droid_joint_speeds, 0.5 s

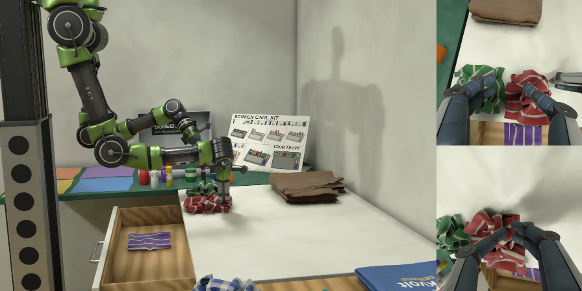R joints -3 9 83 57 -80 98, 545 -63 862, 6 31 -95, -15 -94 -32, 7, tips 0 -12 145, 12 12 146, -12 11 147. L joints -11 -8 119 35 -76 91, 512 91 963, 53 0 -85, 0 -100 0, 45, tips 0 32 145, 12 -30 147, -12 -30 147. Torso joints 699. Base. Camera 307 -1677 1326, 13 98 -17, 99 -14 -2

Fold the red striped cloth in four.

[-0.02, 0.03, -0.21, 0.05, 0.11, -0.14, 0.93, 0.000, 0.000, 0.000, 0.000, 0.000, 0.000, 0.000, 0.000, 0.000, 0.00, 0.00, 0.00, 0.00, 0.00, 0.00, 0.64, 0.000, 0.000, 0.000, 0.000, 0.000, 0.000, 0.000, 0.000, 0.000, 0.000, 0.000, 0.000, 0.000]
